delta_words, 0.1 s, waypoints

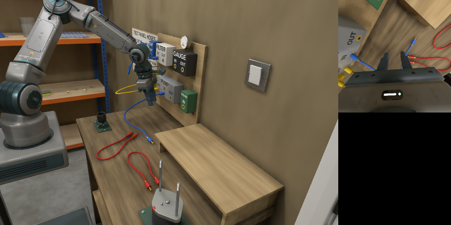R -60 403 963, 23 97 9, -31 16 -94, 33. Camera 582, 2 43 90, 100 -5 0

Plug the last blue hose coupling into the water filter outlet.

R left 7 down 61 near 49 tipaway 1 cw 26 tipleft 7
